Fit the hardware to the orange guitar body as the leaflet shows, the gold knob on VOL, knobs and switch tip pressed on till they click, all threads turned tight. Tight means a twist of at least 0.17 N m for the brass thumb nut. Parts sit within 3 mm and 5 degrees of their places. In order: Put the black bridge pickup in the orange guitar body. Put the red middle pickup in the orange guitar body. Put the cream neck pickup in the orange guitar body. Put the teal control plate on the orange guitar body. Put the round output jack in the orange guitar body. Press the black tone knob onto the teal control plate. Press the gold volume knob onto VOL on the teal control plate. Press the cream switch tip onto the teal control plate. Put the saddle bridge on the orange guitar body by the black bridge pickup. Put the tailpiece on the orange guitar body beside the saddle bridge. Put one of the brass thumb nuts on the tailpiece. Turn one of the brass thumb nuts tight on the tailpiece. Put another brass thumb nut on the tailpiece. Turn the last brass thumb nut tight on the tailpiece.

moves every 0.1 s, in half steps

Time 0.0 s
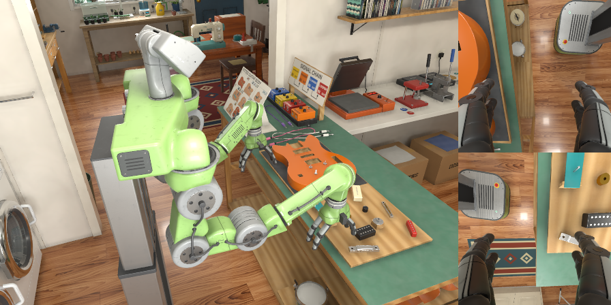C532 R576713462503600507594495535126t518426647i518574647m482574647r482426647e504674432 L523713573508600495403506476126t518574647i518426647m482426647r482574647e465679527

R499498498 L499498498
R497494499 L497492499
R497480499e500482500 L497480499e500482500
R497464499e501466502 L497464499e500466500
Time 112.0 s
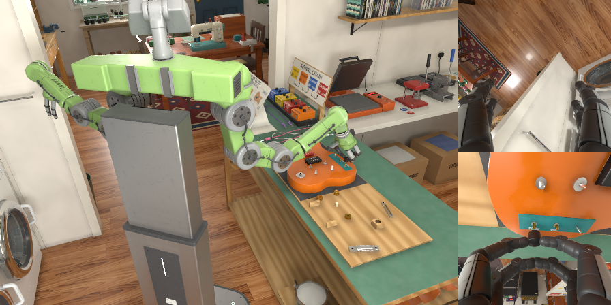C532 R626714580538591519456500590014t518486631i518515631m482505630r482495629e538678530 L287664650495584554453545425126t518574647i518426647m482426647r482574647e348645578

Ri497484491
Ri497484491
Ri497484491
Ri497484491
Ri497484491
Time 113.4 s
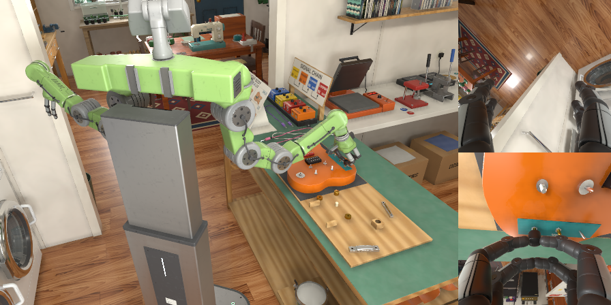C532 R626718580538591519456500590014t519486631i518515631m482505630r482495629e538679530 L287664650495584554453546425126t518574647i518426647m482426647r482574647e348645578

R501512497i497484491
R502512499i497484491
R502510499i497484491
R501510497i497484491
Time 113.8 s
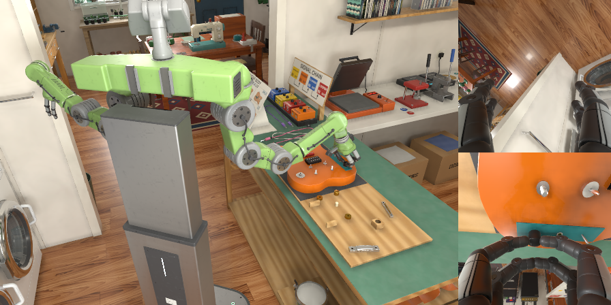C532 R626720580537591519456500590014t519486631i518515631m482505630r482495629e537680530 L286664650495584554453546425126t518574647i518426647m482426647r482574647e348645578

R501510497i497484491
Ri497484491
R502500499i497484491
Ri498484491
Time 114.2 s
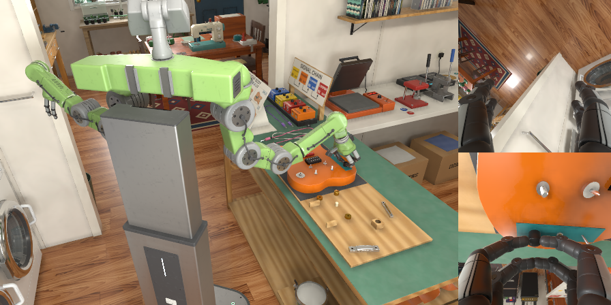C532 R626720580537591519456500590014t519486631i518515631m482505630r482495629e537680530 L286664650495584554453546425126t518574647i518426647m482426647r482574647e348645578

Ri498484491
Ri498484491
Ri498484491
Ri498484491
Rt500510494i498482490m500485491r500515491
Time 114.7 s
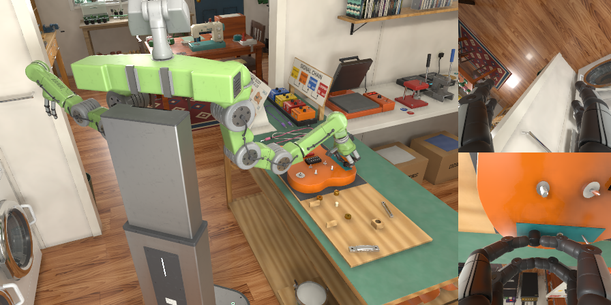C532 R626720580537591519456500590014t519486631i518515631m482505630r482495629e537680530 L286664650495584554453546425126t518574647i518426647m482426647r482574647e348645578

R501504497t500515490i498476483m500478484r500521484
R501510497t499517489i498474482m500477482r500523483
R499514498i498473481m500476481r500524482
R499518498i498473481
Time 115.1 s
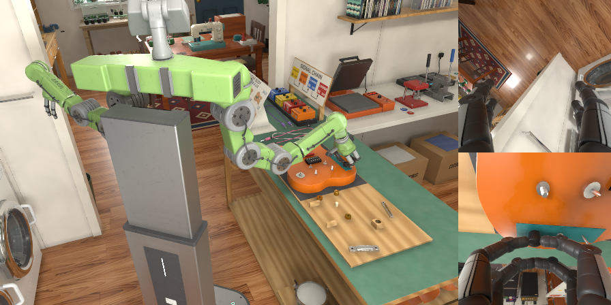C532 R626720580538591519456500590014t518486630i518515630m482505630r482495629e537680530 L286664650495584554453546425126t518574647i518426647m482426647r482574647e348645578

R501522497i498473481
R502526499i498473482
R502522499i498473482
R502516499t501518489i500473483
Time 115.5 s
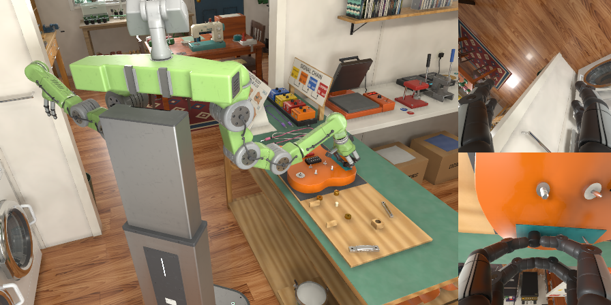C532 R625721580538591519456500590014t518485630i518515630m482505630r482495630e537680530 L286664650495584554453546425126t518574647i518426647m482426647r482574647e348645578

R502510499
R502510499500500500500
hold
hold
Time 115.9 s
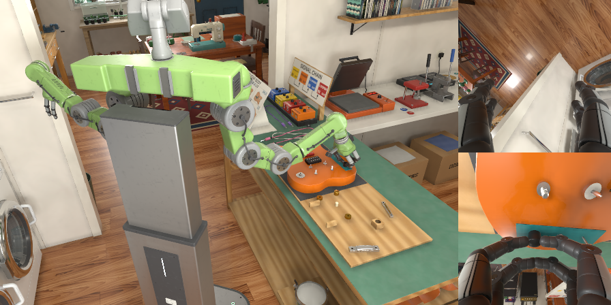C532 R626720580538591519455500589014t518486631i518515630m482505630r482495630e537680530 L286664650495584554453546425126t518574647i518426647m482426647r482574647e348645578

R502500499500500500500
hold
R503502498
hold
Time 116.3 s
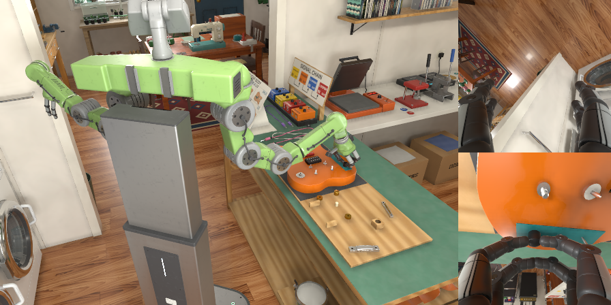C532 R625720580537591519455500589014t519486631i518515630m482505630r482495630e537680530 L287664650495584554453546425126t518574647i518426647m482426647r482574647e348645578

R501500497500500500500
hold
Rr500523482
Rm500477481r500522482
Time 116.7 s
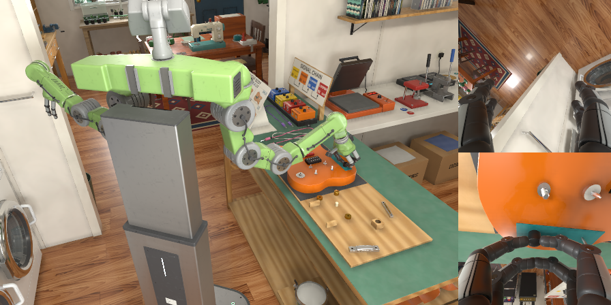C532 R625720580537591519454500589013t519486631i518515631m482505630r482495630e537680530 L287664650495584554453546425126t518574647i518426647m482426647r482574647e348645578

R501500497500500500500t500519487m500478481
Rr500521482
Rm500479481
Rt499518487r500520482
Rt499517488i500474482m500481482r500518483
Rt500509495i500486493m500492493r500507493
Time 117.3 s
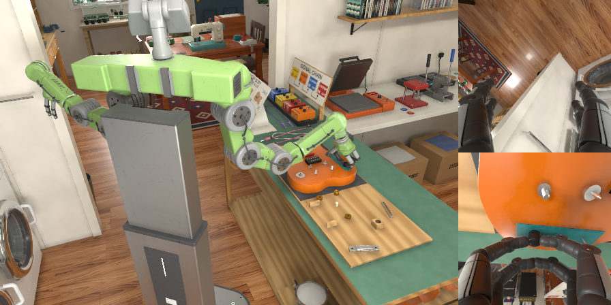C532 R625720580537591519454500589014t518486631i518515631m482505629r482495629e537680530 L287664650495584554453546425126t518574647i518426647m482426647r482574647e348645578

Rt501500500i500499500m500505501r500496501
Rt501499500i500501500m500506501r500494501
Rt500498500i500502500m500507502r500494502
Rt500498500i500502500m500504501r500496501
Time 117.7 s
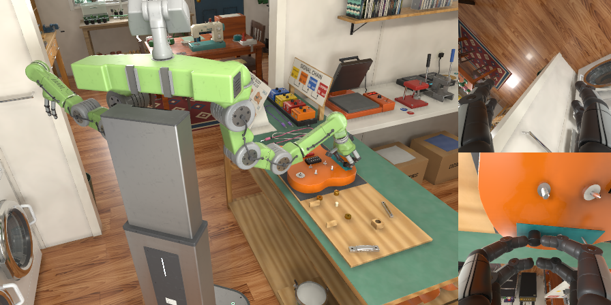C532 R625720580537591519454500589017t519484631i518517631m482510630r482490629e537680530 L286664650495584554453546425126t518574647i518426647m482426647r482574647e348645578

Rt500497500i500503500m500503501r500497501
Rt500492500i500508500m500511501r500488501
Rt500494499i500507499m500511500
Rt500498499i500503499
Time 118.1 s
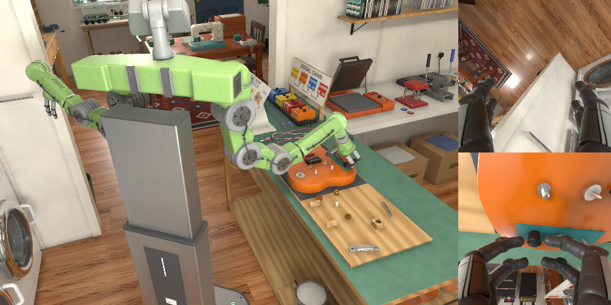C532 R625720580537591519454500589030t519477631i518523631m482520631r482480630e537680530 L287664650495584554453545425126t518574647i518426647m482426647r482574647e348645578

Ri500499500m500503500
Ri500498500r500499500
Rt500501500
Rr500501500
hold
Rm500499500
Rr500501500
Rt500499500i500501500r500499500
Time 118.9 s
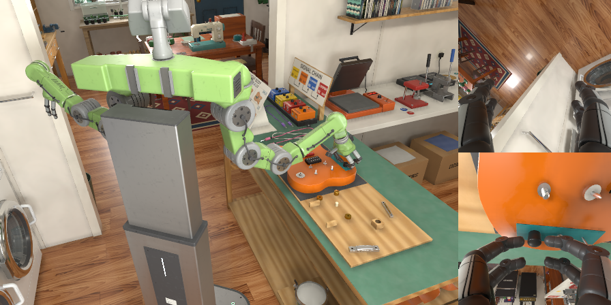C532 R625720580537591519454501589028t519478630i518522631m482522630r482478630e537680530 L287664650495584554453546425126t518574647i518426647m482426647r482574647e348645578

R501494497502502499500r500499500
R502486499503504501500m500501500
R496480486504510500500
R489478467506520499500
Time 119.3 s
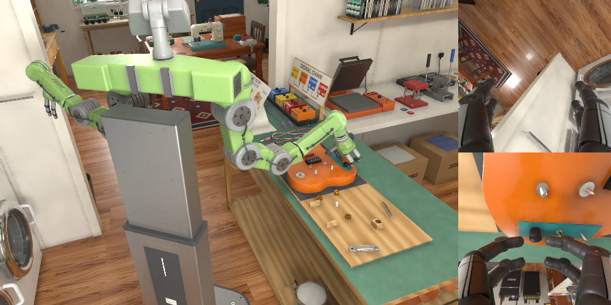C532 R625718579539590519458499591030t519478630i518523631m482523630r482477631e536680529 L287664650494584554453545425126t518574647i518426647m482426647r482574647e348645578

R480482451508536502500
R476490440510550506500
R475498438510560508500
R477500442507566512500
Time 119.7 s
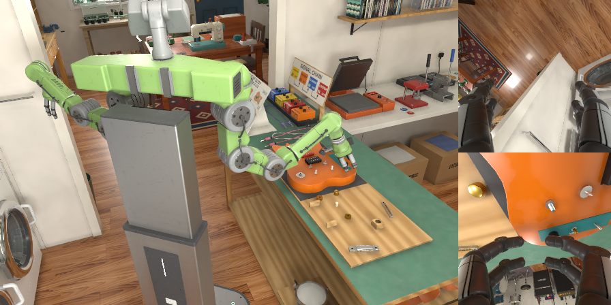C532 R619715565541591510498490600030t519477630i518523631m482523631r482477631e530684525 L286664650495584554453546425126t518574647i518426647m482426647r482574647e348645578

R479502445505568513500
R480502447503568512500
R478502448500568512500
R476502449499568510500
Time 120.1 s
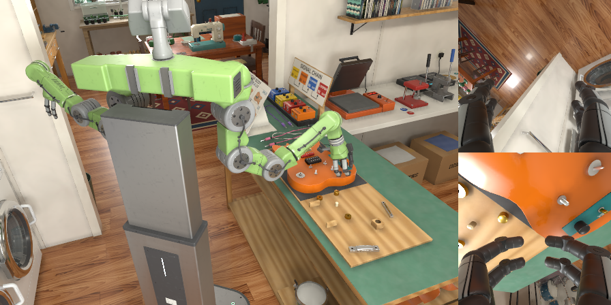C532 R614716554534594493547490588030t519477630i518523631m482523631r482477631e529683524 L287664650495584554453545425126t518574647i518426647m482426647r482574647e348645578

R476506449496566509500
R475510450493566509500
R475518454491564508500
R478526459490560506500
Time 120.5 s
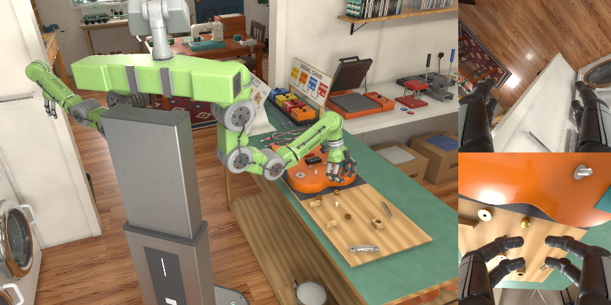C532 R608718543521595475583496556030t519477630i518523631m482523631r482477631e530682524 L286664650495584554453546425126t518574647i518426647m482426647r482574647e348645578

R484530470490548503500
R491530482491534501500
R494524490494522501500
R497518495496514500500
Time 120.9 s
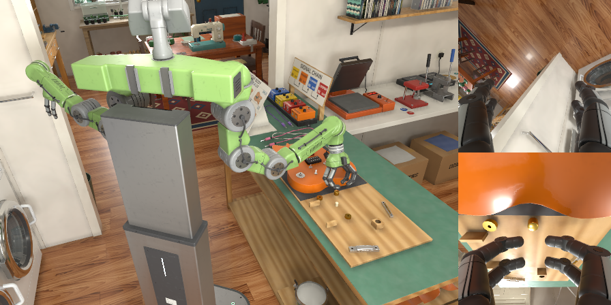C532 R606724540513593466593500536030t519477630i518523631m482523631r482477631e532683525 L287664650495584554453545425126t518574647i518426647m482426647r482574647e348645578

R498514497497510499500
R500512496499506498500
R501506497
hold
hold
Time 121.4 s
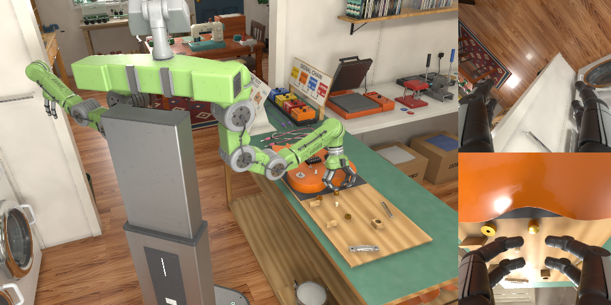C532 R606726540512593465595499531030t519477630i518523631m482523631r482477631e532683526 L287664650495584554453546425126t518574647i518426647m482426647r482574647e348645578

hold
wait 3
R501516495501500502500
R501532495
R500536496501500502500
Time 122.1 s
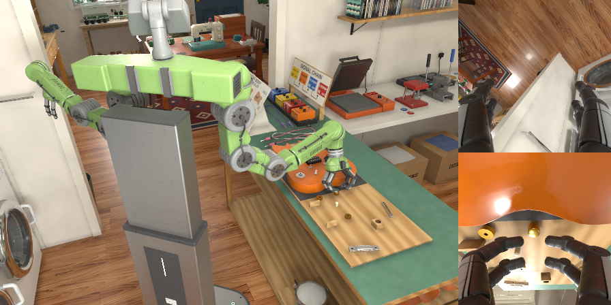C532 R606730539512593465595500531030t519477630i518523631m482523631r482477631e532685525 L286664650495584554453546425126t518574647i518426647m482426647r482574647e348645578

R501528497
R501516497
hold
R501500497
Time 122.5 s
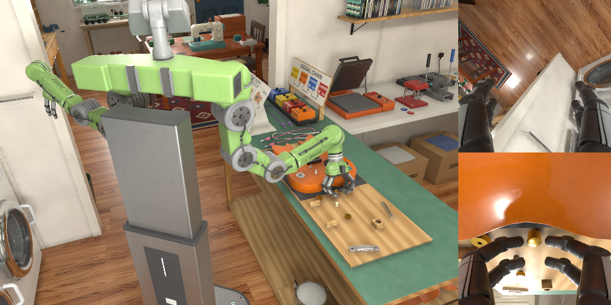C532 R605734539511593465595500531030t519477630i518523631m482523631r482477631e531686525 L287664650495584554453545425126t518574647i518426647m482426647r482574647e348645578

hold
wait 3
R502498496
hold
hold
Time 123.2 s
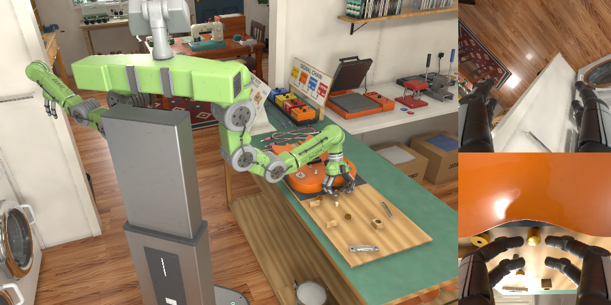C532 R606733539511593465595500531030t519477630i518523631m482523631r482477631e531686525 L287664650495584554453546425126t518574647i518426647m482426647r482574647e348645578

hold
Rt500505500i500495500m500495500r500505500
hold
Rt500504500i500495500m500495500r500505500
Rt500502500i500495500m500495500r500505500
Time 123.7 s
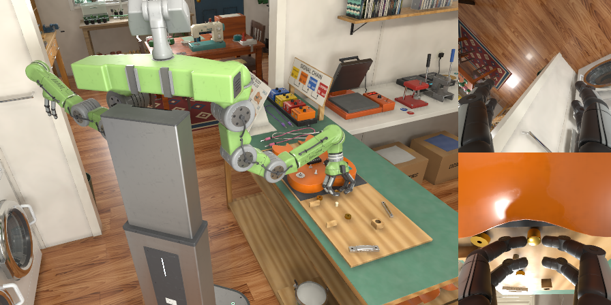C532 R606733539511593465595500531020t519482630i518518631m482518631r482482631e531686525 L287664650495584554453546425126t518574647i518426647m482426647r482574647e348645578

Rt500502500i500495500m500495500r500505500
Rt500503500i500495500m500495500r500505500
Rt500498500i500500499m500495500r500505500
Rm500495500r500505500
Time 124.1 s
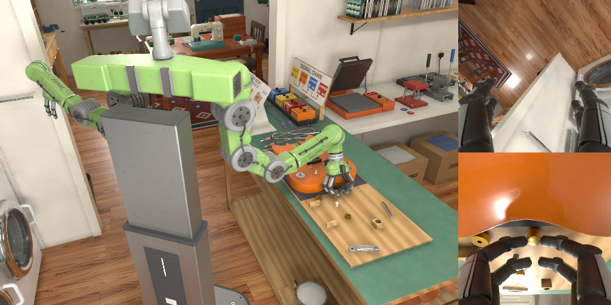C532 R606733539511593465595500531018t519482631i518516631m482512631r482488631e531686525 L286664650495584554453546425126t518574647i518426647m482426647r482574647e348645578

Rm500495500r500505500
Rm500495500r500505500
Rm500495500r500505500
Rt500504499i500497499m500498498r500502498
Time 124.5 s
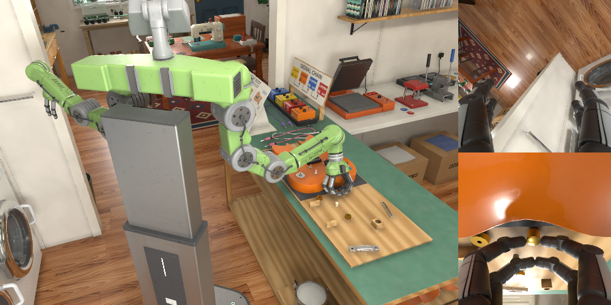C532 R606733539511593465595500531019t519481631i518516630m482507631r482493631e531686525 L287664650495584554453546425126t518574647i518426647m482426647r482574647e348645578

Rt500509497i500491496m500493495r500507495
Rt500503501i500496501m500497500r500503500
Rt500503499i500496498m500496498r500505498
Rt500507497i500491495m500491495r500510495
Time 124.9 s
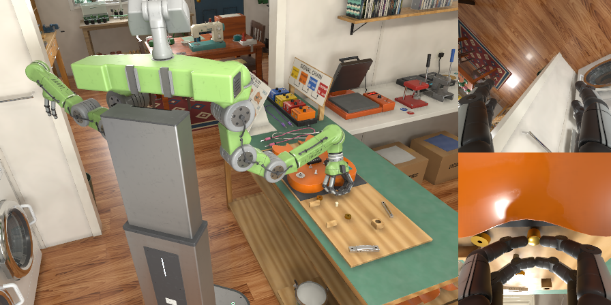C532 R606733539511593465595500531016t519484631i518515631m482506631r482494631e531686525 L286664650495584554453546425126t518574647i518426647m482426647r482574647e348645578

Rt500510494i500486491m500486490r500514490
hold
Rt500511495i500485492m500485491r500515491
hold
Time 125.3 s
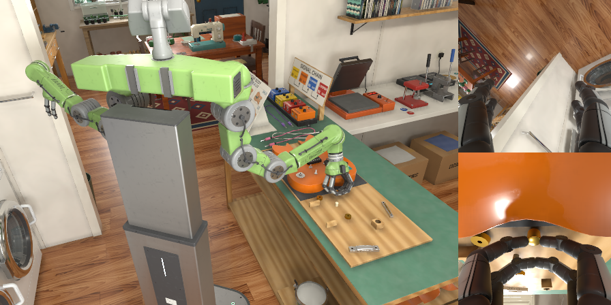C532 R606733539511593465595500531014t519485631i518515630m482506630r482495631e531686525 L286664650495584554453546425126t518574647i518426647m482426647r482574647e348645578

hold
hold
R502490499
R502476499
R503458501501494502500
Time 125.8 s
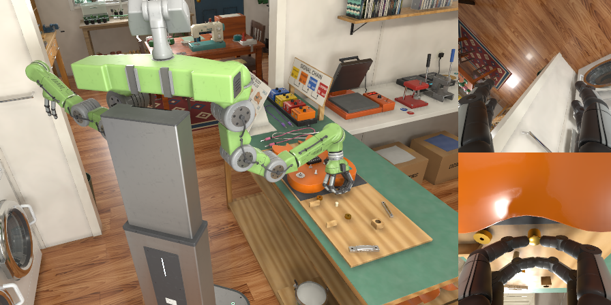C532 R606731539511593465595500531014t519485631i518515631m482506631r482495631e532685525 L287664650495584554453545425126t518574647i518426647m482426647r482574647e348645578

R505444504501486502500
R509436515504476502500
R514438527504470502500
R517448536502466503500
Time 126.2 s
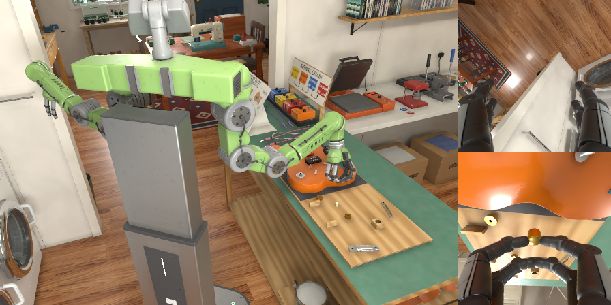C532 R608718543516594469588500547014t519485631i518515631m482506631r482495631e533680526 L286664650495584554453546425126t518574647i518426647m482426647r482574647e348645578

R518462543502466503500
R521472548504466502500
R521482548503466501500e512484521
R521488550502466499500e510486520
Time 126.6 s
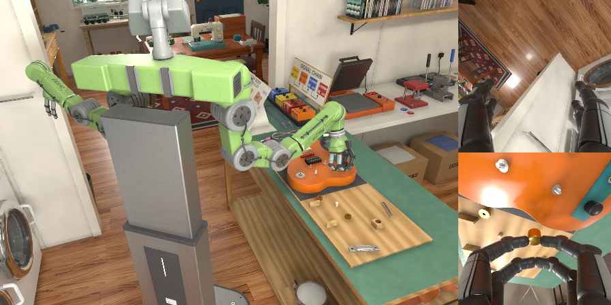C532 R611712552521595475576501565014t519485631i518515631m482506631r482495631e536676531 L287664650495584554453545425126t518574647i518426647m482426647r482574647e348645578

R521492550502464499500e509492518
R519496552502464499500e509494518
R519498552502466499500
R520500553501466497500i500484490
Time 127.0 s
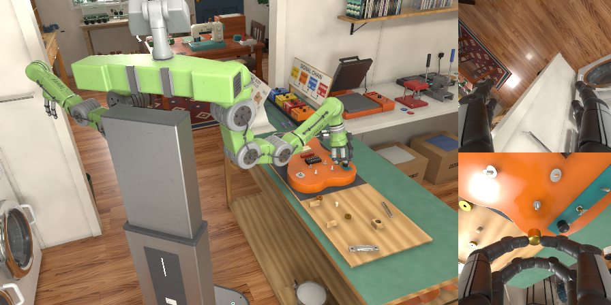C532 R616710566527594482553501585014t519485631i518515631m482506631r482495631e539674535 L286664650495584554453546425126t518574647i518426647m482426647r482574647e348645578

R520502558501466497500
R521502559500466496500
R520504558500470496500
R517506548501476497500
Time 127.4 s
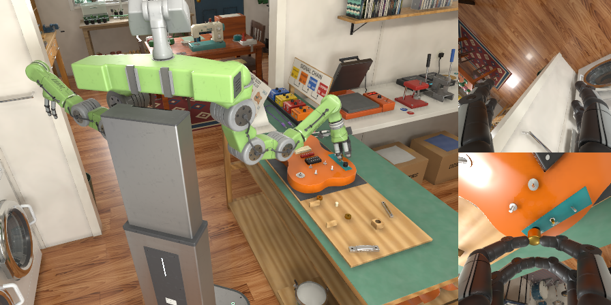C532 R621711579533594488531501595014t519485631i518515631m482506631r482495631e541672541 L287664650495584554453545425126t518574647i518426647m482426647r482574647e348645578

R513504537501484497500
R508506525501490497500
R506506515501492497500
R504508507
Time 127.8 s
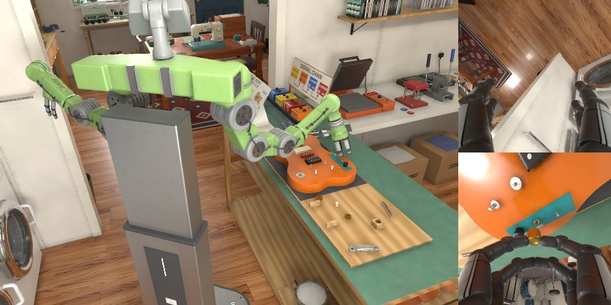C532 R623712586535593491522501597014t519485631i518515631m482506631r482495631e542671544 L287664650495584554453545425126t518574647i518426647m482426647r482574647e348645578

R502506503502498499500
hold
hold
hold
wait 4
